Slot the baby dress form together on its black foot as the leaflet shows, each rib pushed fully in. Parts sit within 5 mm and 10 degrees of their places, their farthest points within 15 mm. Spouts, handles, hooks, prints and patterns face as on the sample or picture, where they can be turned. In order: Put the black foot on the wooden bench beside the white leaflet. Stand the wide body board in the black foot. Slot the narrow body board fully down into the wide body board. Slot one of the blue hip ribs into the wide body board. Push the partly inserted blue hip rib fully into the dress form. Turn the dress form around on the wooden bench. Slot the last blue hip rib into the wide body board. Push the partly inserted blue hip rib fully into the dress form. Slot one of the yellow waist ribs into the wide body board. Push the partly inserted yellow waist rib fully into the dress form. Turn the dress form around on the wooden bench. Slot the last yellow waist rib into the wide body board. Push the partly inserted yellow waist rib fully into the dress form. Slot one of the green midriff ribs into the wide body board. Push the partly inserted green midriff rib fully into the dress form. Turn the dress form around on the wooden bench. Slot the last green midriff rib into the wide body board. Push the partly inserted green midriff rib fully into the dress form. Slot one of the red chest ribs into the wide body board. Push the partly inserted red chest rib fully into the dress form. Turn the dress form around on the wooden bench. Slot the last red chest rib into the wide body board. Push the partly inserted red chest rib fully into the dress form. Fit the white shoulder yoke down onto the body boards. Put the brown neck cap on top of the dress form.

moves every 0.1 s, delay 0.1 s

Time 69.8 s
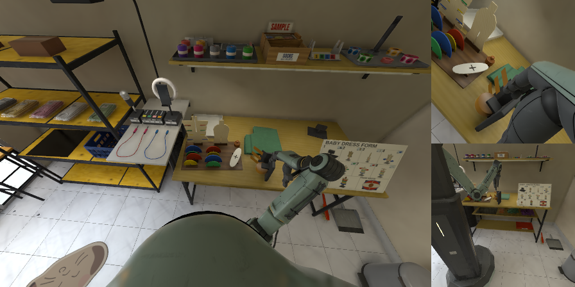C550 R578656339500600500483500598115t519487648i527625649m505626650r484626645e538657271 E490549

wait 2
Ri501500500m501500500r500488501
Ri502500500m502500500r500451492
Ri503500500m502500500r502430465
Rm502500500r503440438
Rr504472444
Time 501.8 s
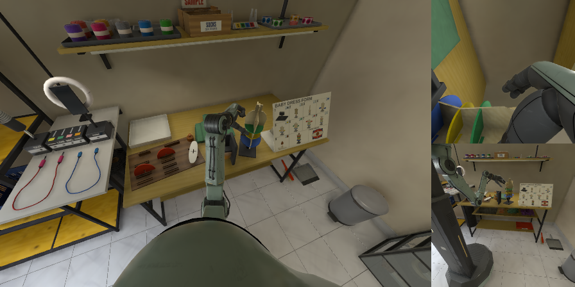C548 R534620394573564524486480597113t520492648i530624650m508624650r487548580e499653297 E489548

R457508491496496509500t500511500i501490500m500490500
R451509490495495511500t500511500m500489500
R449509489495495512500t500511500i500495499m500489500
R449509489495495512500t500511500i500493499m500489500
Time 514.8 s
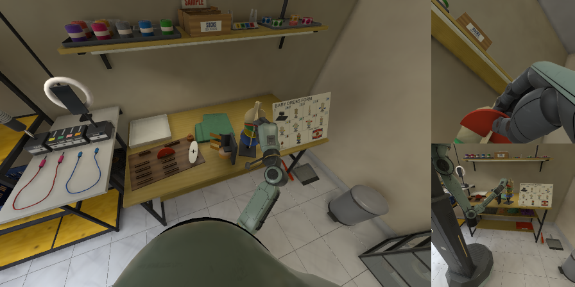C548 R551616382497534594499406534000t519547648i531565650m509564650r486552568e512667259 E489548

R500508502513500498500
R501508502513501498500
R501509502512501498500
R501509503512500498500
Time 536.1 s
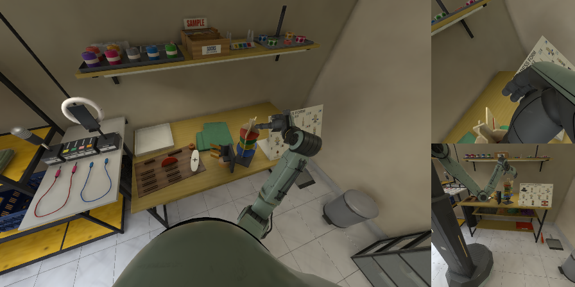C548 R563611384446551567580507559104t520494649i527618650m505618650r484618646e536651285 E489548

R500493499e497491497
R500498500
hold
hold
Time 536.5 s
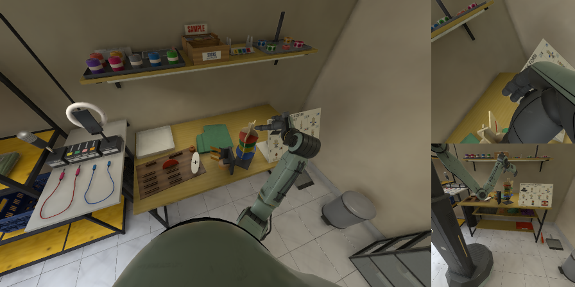C548 R563613383446551567580507559104t520494649i527618650m505618650r484618646e535653284 E489548

hold
R498499502499497496500t500501500i500501500r500499500
R496500506497494493500t500505500i500497500m500496500r500496500
R495501509496491490500r500495500
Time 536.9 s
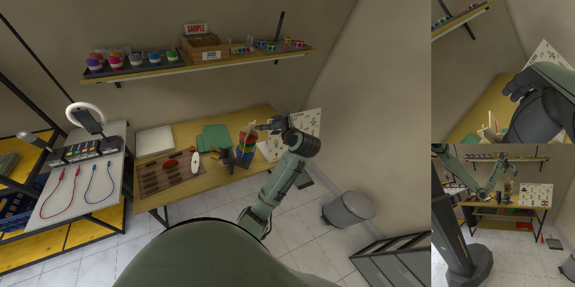C548 R562613384446553565578504562104t520495649i527619650m505618650r484618645e536651286 E489548

R494502511496489488500t500505500m500496500r500495500
R493501512495488487500t500503500i500497500m500496500r500496500
R492501511495488486500
R492500511495488486500i500497500r500499500
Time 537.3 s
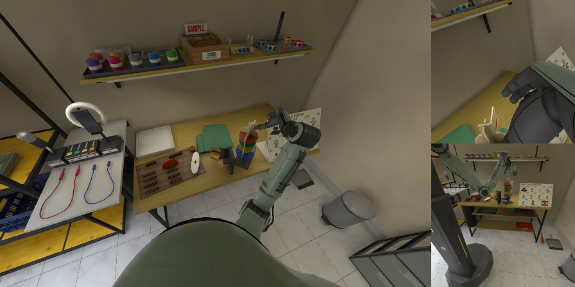C548 R559614388447567551567496574093t520501649i527614650m505612650r484612645e538646293 E489548

R492501511495488486500i500501500m500500499
R492501511495487486500t500505501i500501500m500499500
R492502511495487487500t499500500
R492502511495487487500i500502500
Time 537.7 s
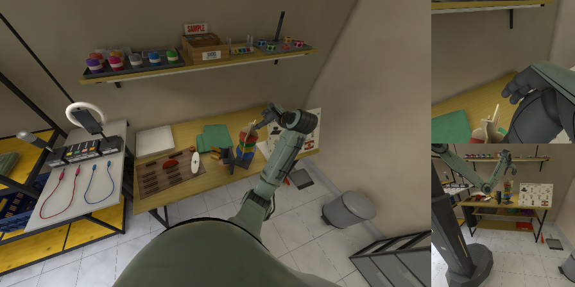C548 R556616393454581536550490586090t520503649i527614650m505611650r484611645e540640300 E489548

R493502511495488486500t500503500i500499500m500499500
R492502511495488487500t500509500i500496500m500498499
R492502511495487487500t501513501i500493501m500496500
R491503511495487487500t500496499i500498499m500501500
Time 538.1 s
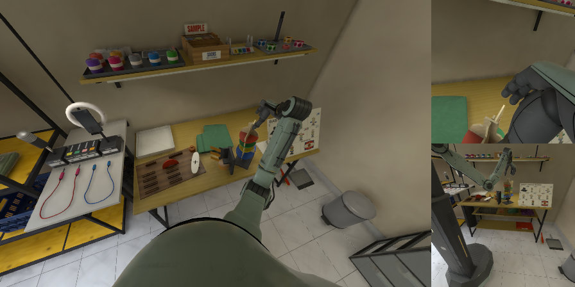C548 R553617397466592521530489595083t520508649i527611651m506609650r484611645e539634308 E489548

R492504510496487487500i500500499
R491505510496487487500t500490499
R492506510495487487500t500496500
R491507509495487487500
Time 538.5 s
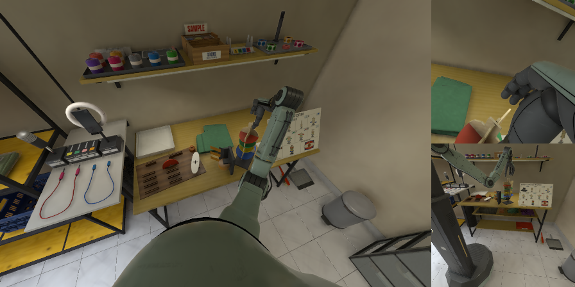C548 R550620401482598509508492599089t520502648i527610650m505610650r484611645e536629314 E489548

R492510509496488488500
R494513507497490490500
R495514505497493493500
R498510502498497496500
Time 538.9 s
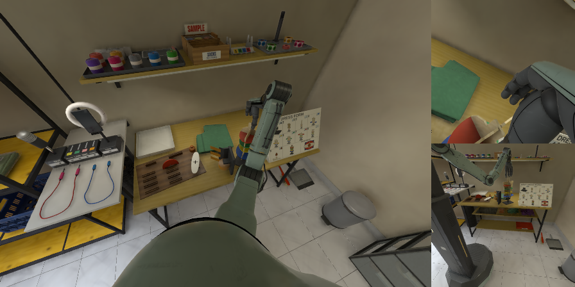C548 R548625404498600501490499599089t519502649i527610650m505611650r484611645e532628317 E489548

hold
R500500500
hold
R499501500
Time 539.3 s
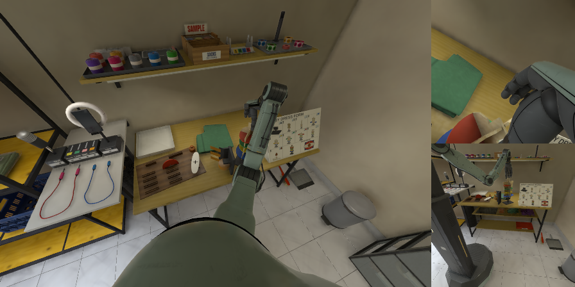C548 R548627404500600500488500599089t519502649i527610650m505611650r484611645e531628318 E489548

R498510499
R498519499
R498526499
R499528500
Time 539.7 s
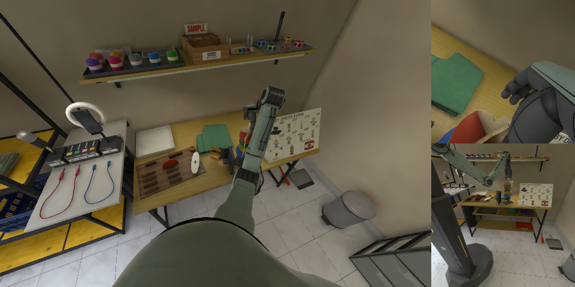C548 R547634404500600500488500599089t519502649i527610650m505611650r484611645e530632315 E489548

R499526500
R500521500501501500500
R500512500501505500500
R501503501500510500500
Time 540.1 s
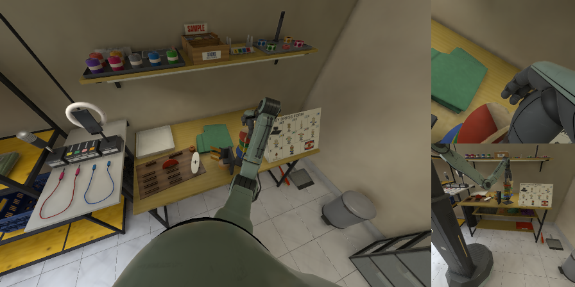C548 R547643404500600501492499600089t519502649i527610650m505611650r484611645e528637311 E489548

R501499503500515500500
R501500504500517500500
R501500504500518500500
R502500504500519500500t506502501
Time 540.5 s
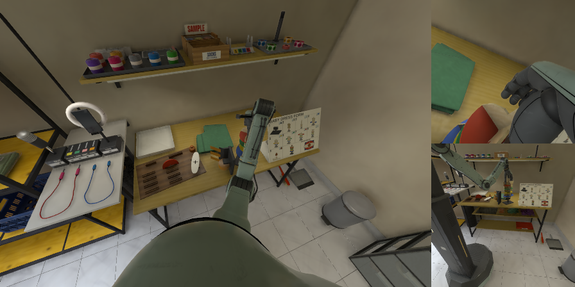C548 R548643406500600500514500599092t512499648i527610650m505611650r487613645e525638311 E489548

R503500504500521500500t510504501r497498500
R503500504500521499500t510504501r497497500
R503500504500521499500t511504501r496497500
R503500504500521500500t510504501
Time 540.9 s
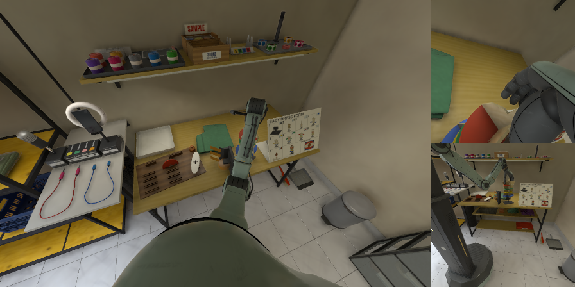C548 R549643407500600500541500591091t516500648i527610650m506611650r486613645e521638312 E489548

R503500503500521500500t510504501r495497501
R503500503500521499500t510504501r495497501
R503500503500521499500t509504501
R503500503500521500500t509504501r496496500
